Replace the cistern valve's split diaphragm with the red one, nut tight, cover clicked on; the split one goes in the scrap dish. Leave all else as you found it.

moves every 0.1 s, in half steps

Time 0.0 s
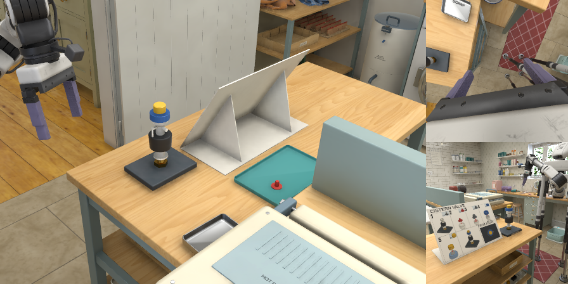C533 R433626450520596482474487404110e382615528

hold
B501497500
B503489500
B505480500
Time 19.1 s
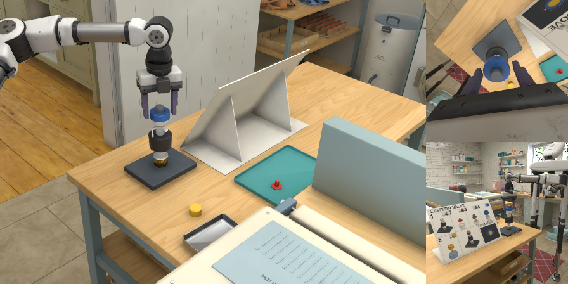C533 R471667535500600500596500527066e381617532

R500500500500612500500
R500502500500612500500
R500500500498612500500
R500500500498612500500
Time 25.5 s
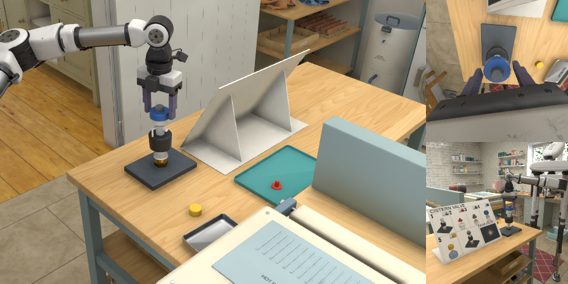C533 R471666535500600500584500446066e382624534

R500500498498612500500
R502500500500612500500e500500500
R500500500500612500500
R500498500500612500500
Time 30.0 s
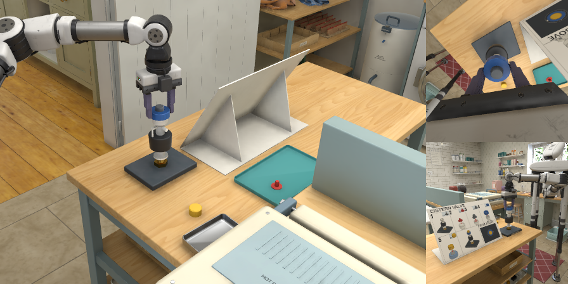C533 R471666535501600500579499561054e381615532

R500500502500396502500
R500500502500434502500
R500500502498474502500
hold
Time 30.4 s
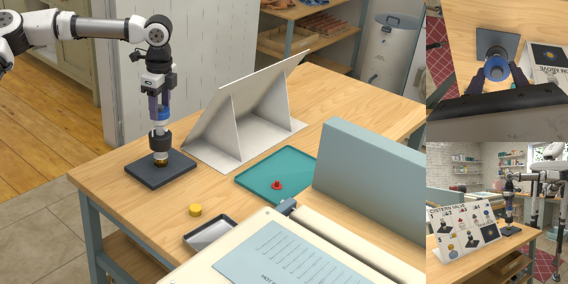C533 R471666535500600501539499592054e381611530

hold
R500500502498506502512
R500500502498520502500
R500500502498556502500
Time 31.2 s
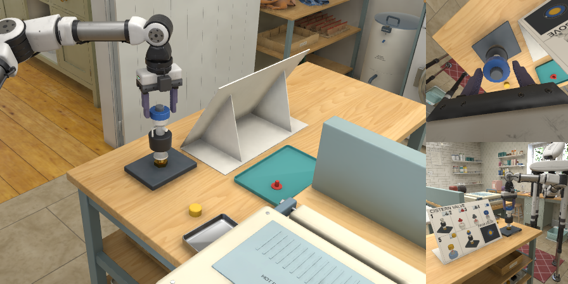C533 R471666535500600500589500546066e381617532

R500500500498612502500
R500500500498612500500
R500500500500612498500
R500500500500612498500
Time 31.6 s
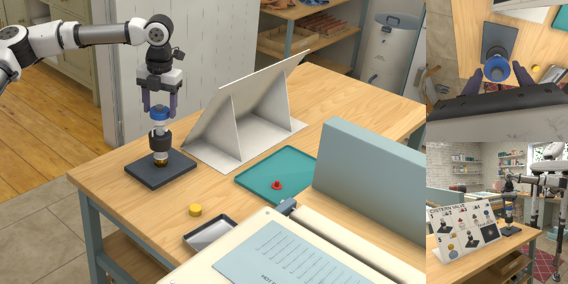C533 R471666535500600500590500456066e382622534

R500500500500612500500
R500500500500612500500
R502500498498612500500e504506500
R500502500498612502500e502496498
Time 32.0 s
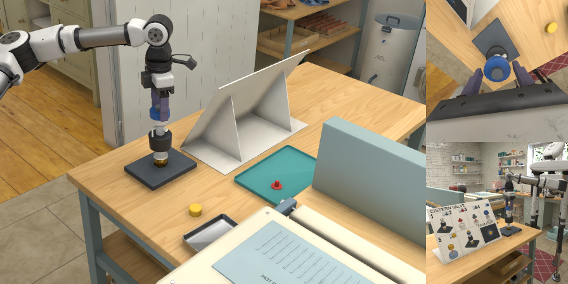C533 R471666535500600500528500404066e383625535

R500500500500612500500
R500500500500610500500
R500500500500610500500e498494498
R500500500498612500500
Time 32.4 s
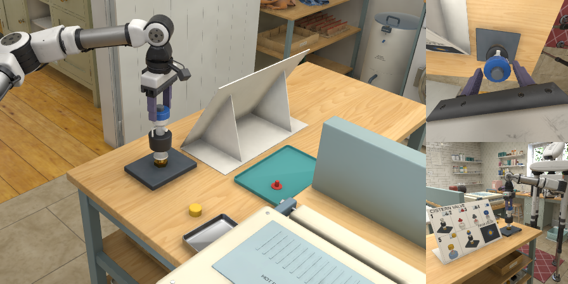C533 R471666535500600500449500414066e383625535

R500498500498612500500
R500500500498612500500
R500500500500612500500e498488498
R500500500500612500500
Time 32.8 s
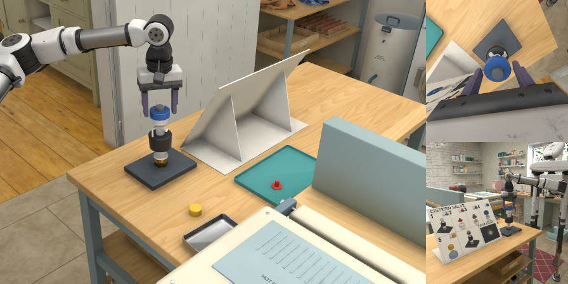C533 R471666535500600500402500480066e383626535

R500500500500612500500
R500502500498612500500e498508502
R500500500498604500500e496484496
R500498500500564500500
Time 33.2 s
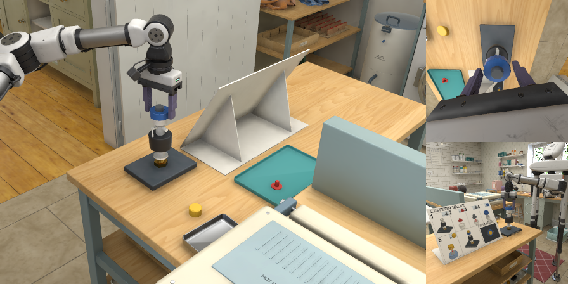C533 R471666535500600500418500557066e383625535

R500498500500524500500
R500502500
hold
R500500500500498500476
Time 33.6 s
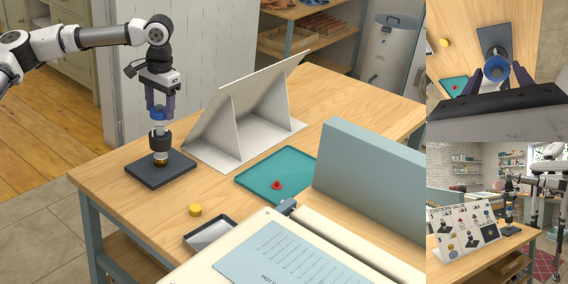C533 R471666535500600500424500565066e383625535

R500500500500494500500
R500500500500482500500
R500500500502446500500
R500500500502410500500
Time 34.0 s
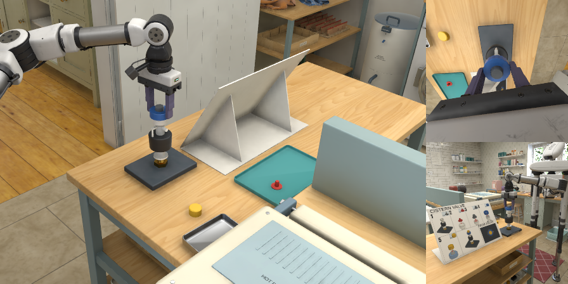C533 R471666535500600500413500550053e382624534

R500500500502392500500
R500500500502388502500
R500500500502388502500
R500500500502388502500
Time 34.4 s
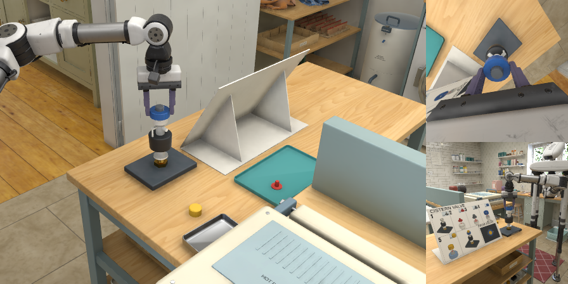C533 R471666535500600500404500471053e381619533

R500500500502388502500e499466488
R502500500502388502500e500480492
R502500500500388502500e504496498
R502500500500388502500
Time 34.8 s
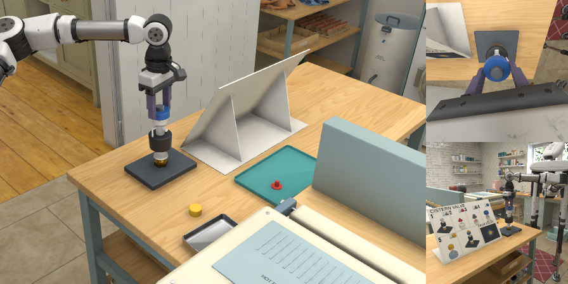C533 R471665535500600500456500410053e381616532

R502500500500388502500e504502500
R502498500500388502500e504508502
R502498500500388502500
R502498500502388502500e504502500
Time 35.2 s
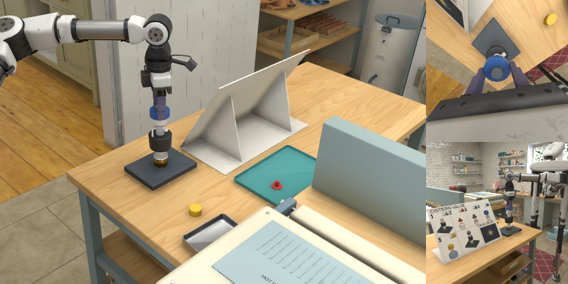C533 R471665535500600500537500407053e381615531

R502498500502388502500
R502496500502388502500e504498498
R502496502502388502500e504502500
R502496502502388502500e504498498
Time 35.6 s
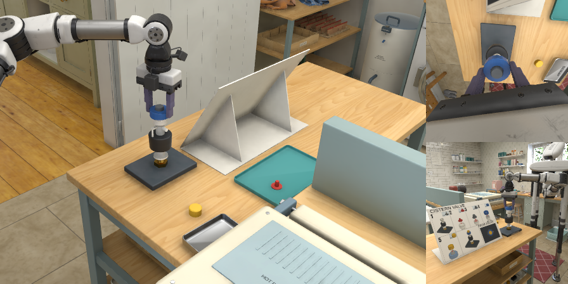C533 R471665535500600500593500464053e381615532

R502496502502388502500e506504500
R502494502502388502500
R500494502502388502500e504498498
R500494502502388502500e506502500
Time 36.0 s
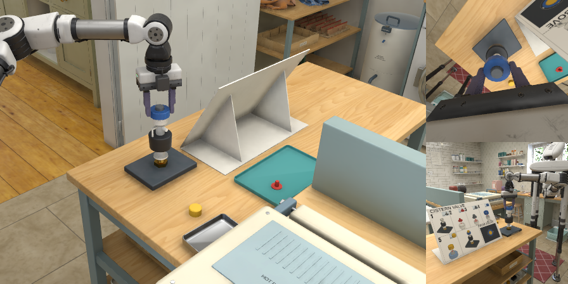C533 R471665535501600500590499544053e381615532

R500494502500388502500
R500496500500396502500
R500498500500434502500
R500500500500476500500
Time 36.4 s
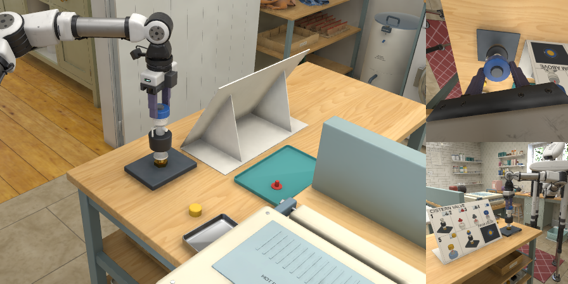C533 R471664535500600500541500591053e381612530

hold
hold
R500482500
R500462500
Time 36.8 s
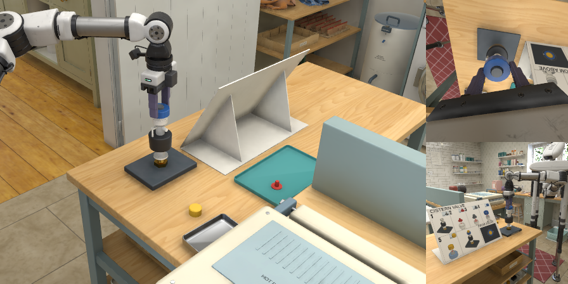C533 R471663535500600500539500592053e381612530

R500452498
R500454494500502500500
R503466476500516500500
R506480456500536500500
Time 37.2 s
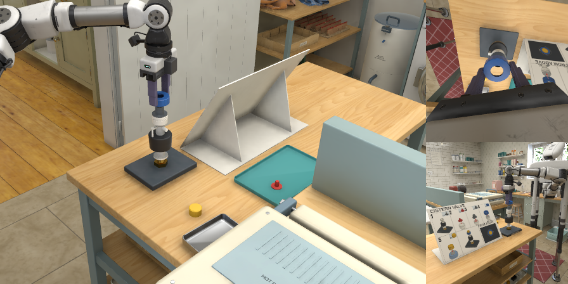C533 R472654533500600500544500590053e382608528

R506494450500566502500e512514505
R506502454500592502500e513526511
R506508462498604500500e513530513
R506512468498604500500e511532513
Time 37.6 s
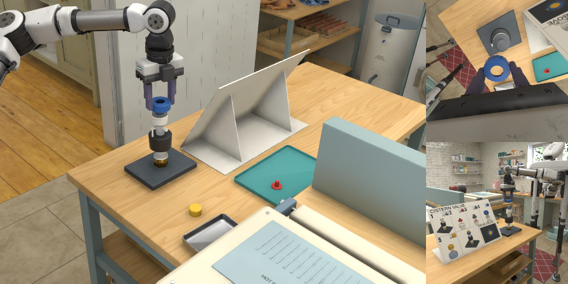C533 R473654523500600500587500548053e384612530

R503516474498604500500
R503520476500606500500
R503522480500606500500
R503524482498606500500
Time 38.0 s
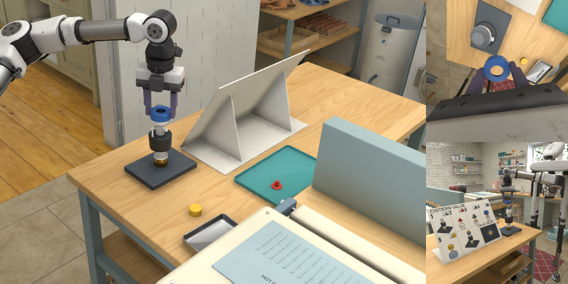C533 R474658518499600501596501473053e387619532

R503526484498606500500
R501528486498606500500e500514504
R501528486500604500500e498512504
R501528486500604500500e504522506
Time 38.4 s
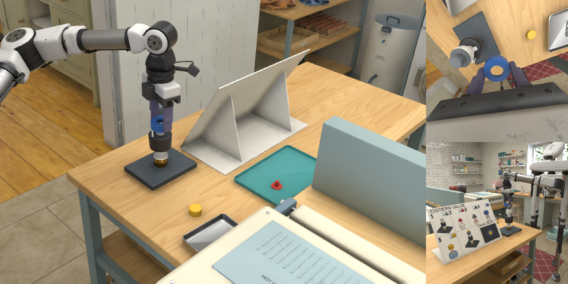C533 R474664515499600500549501413053e388624533

R503528486498606500500e502508502
R503528486498606500500e498506502
R501526486498606500500e504520504
R501528486498606500500
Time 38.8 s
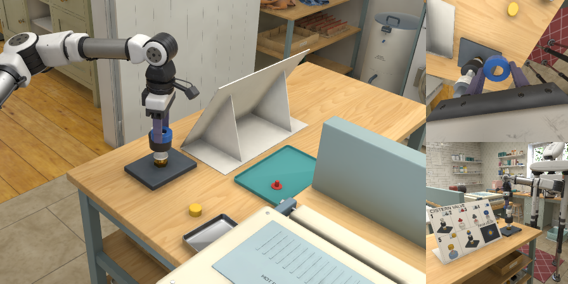C533 R474669512500600500473500404053e389627534

R503528486498606500500e506526504
R503528486500606500500e502504500
R501528486500606500500e502502500
R501526486498606500500e504522504
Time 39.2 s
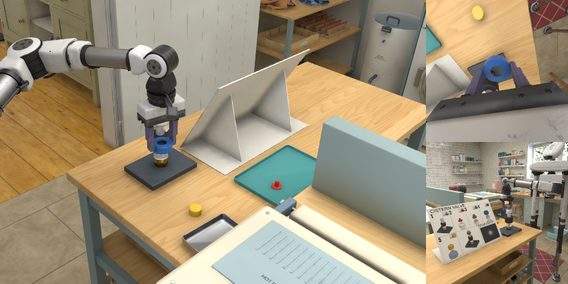C533 R475676509500600501413500451053e389630535

R503528486498606500500e508532504
R503528486498606500500
R501528486500606500500
R503528486500606500500
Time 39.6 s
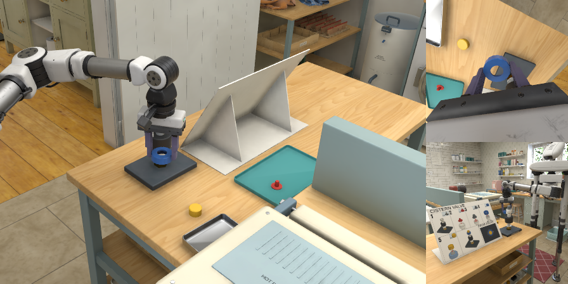C533 R475682506500600500404500527053e391637535

R503528484500606500500
R503528486498606500500
R501530484498604500500
R501536482500602500500
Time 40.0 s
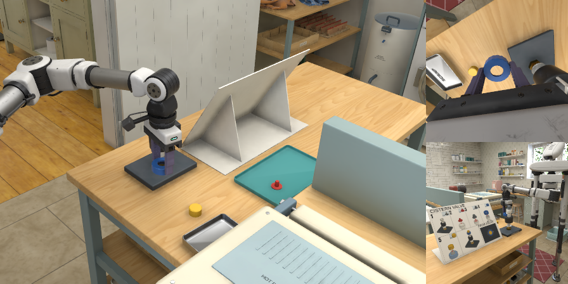C533 R476688503500600500451500587053e393642536

R503550476500586500500
R503564472500564500500
R503572478500536500500
R501572488
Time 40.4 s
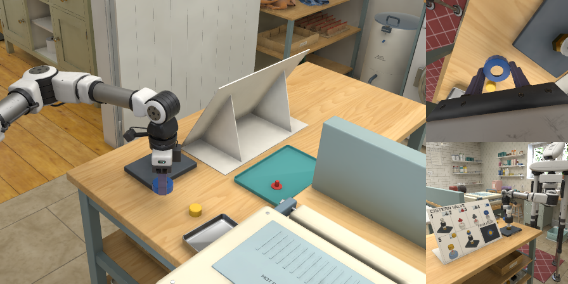C533 R477701498499600500497499600053e395649535

R500558494
R500538498e496530500
R500524500e496524500
R498520502e498510500
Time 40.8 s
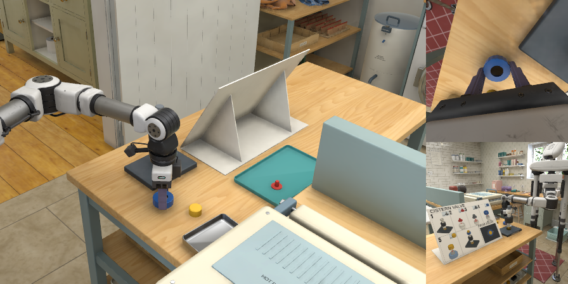C533 R477710497500600500498500600053e395655535

R500512502500500500500
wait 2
R500504500500500500519
R500502500
hold
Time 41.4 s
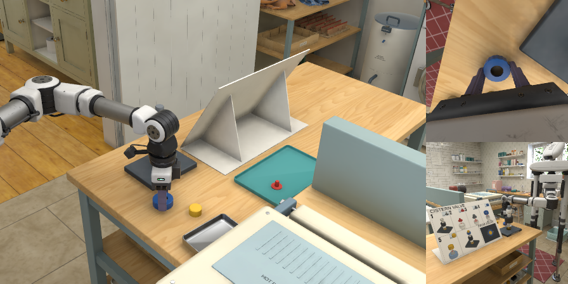C533 R476711497500600500498500600053e394655535

hold
hold
hold
hold
hold
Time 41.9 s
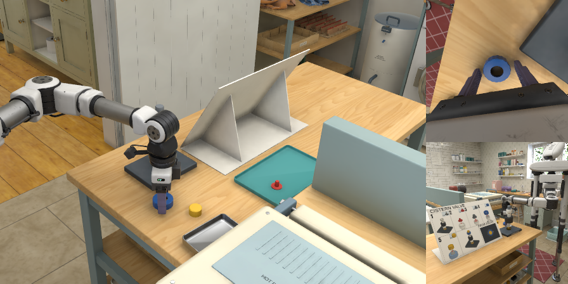C533 R476711497500600500498500600072e395655535

hold
R500474502
R500448504
R495426512500496500500
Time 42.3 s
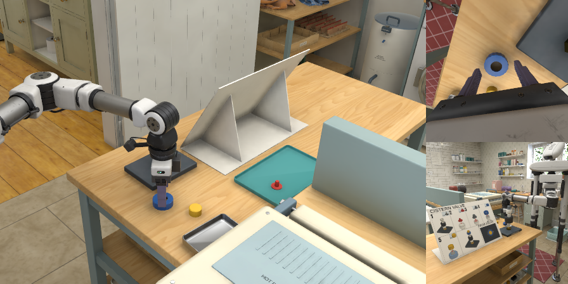C533 R476704497500600500498500600072e394652535

R493414520502488498500
R493420524506456492500
R493434524509424484500e474464505
R495448522509406476500e466472506
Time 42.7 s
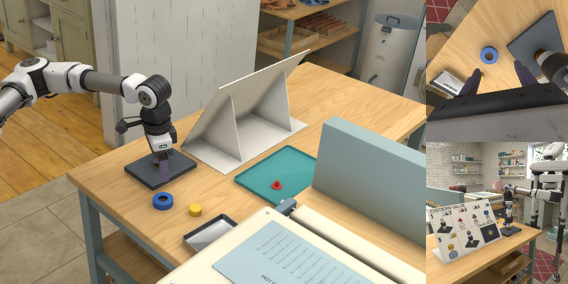C533 R475688502507600506459497591072e390643536

R499456520507402472500e470476504
R499460518501400470500e474482503
R499460518498400468500e474484503
R499460520496402464500e472486503
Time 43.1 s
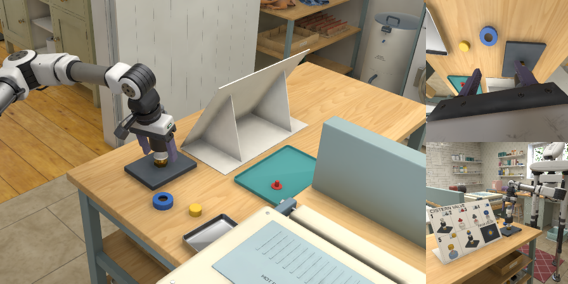C533 R474679506521596518409512540072e384639537

R499458520494402462500e474488503
R497458518488404459500e476498503
R497458518486406455500e476500503
R499460518482408451500e478508503
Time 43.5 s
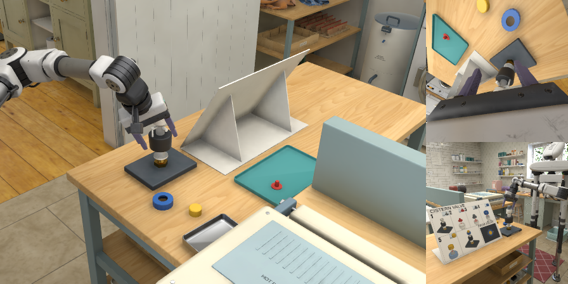C533 R474670510534589530414542472072e379638538

R499458518481410449500e482510503
R497458520477412447500e482516503
R497460522473416445500e482524503
R495462526469418442500e482532503
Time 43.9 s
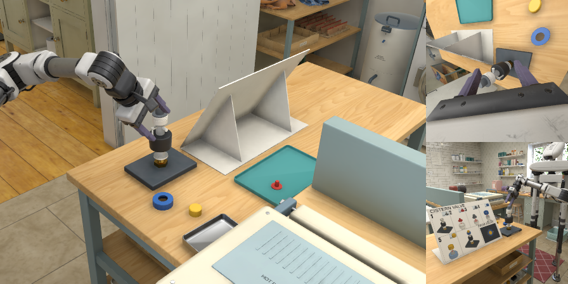C533 R473661515546579540470556423072e375641538

R493464530467420440500e482540503
R490470532465424436500e478550503
R488476535463428434500e478564499
R486480545461432434500
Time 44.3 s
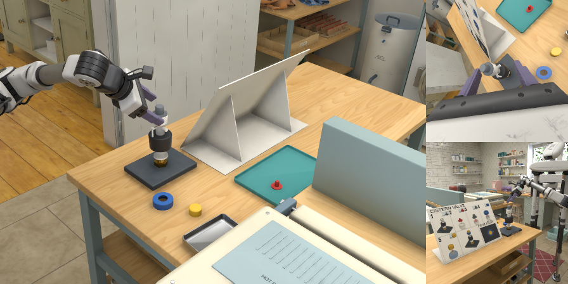C533 R471655521555568548532535412072e370652539

R484488549463438438500
R482496547472458455500
R484502537485478475500
R491502522
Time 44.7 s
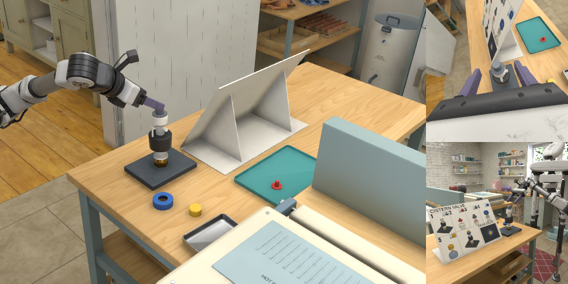C533 R467654531560559553566501425072e364665537

R498500506500498498500
hold
hold
hold
R510514508500500500472
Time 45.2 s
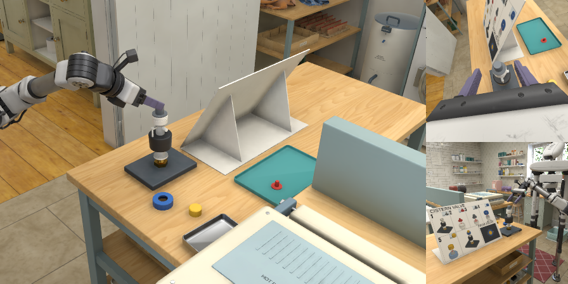C533 R467654532561558554566500425072e363666537

R519526517
R523530521
R521528521
R517522515
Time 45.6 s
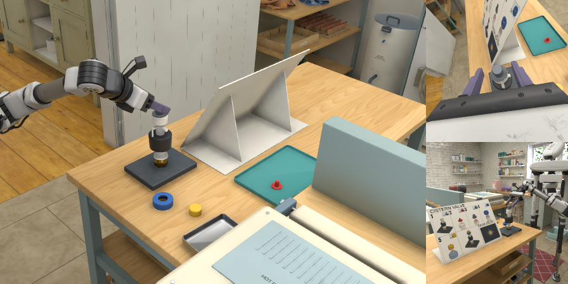C533 R472660536560559554566500425054e364669536

R511514511
R506508504
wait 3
R500500500500500500467
hold
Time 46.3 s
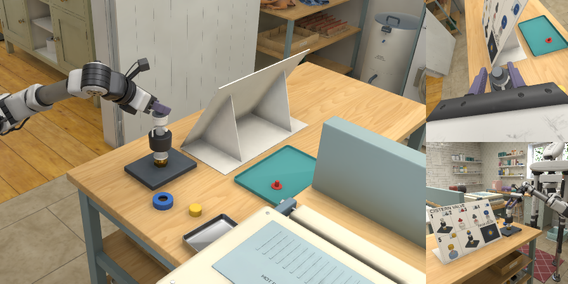C533 R473662537560559554566500425044e364670536

hold
hold
hold
hold
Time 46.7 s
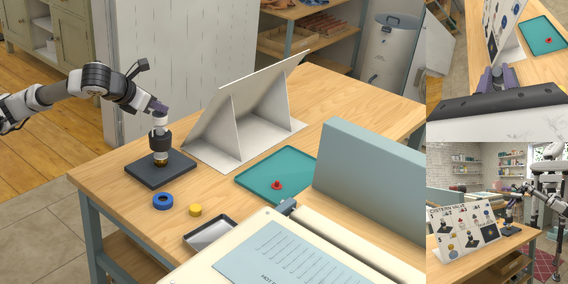C533 R473662537560559554566500425023e364670536

hold
hold
R500482500
R500464500
R496456502
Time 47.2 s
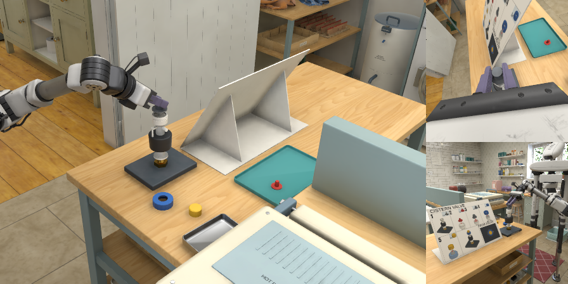C533 R473657537561559554566500425023e365668536

R490458505
R473472511500502500500
R455488518500506500500
R439510525500512500500
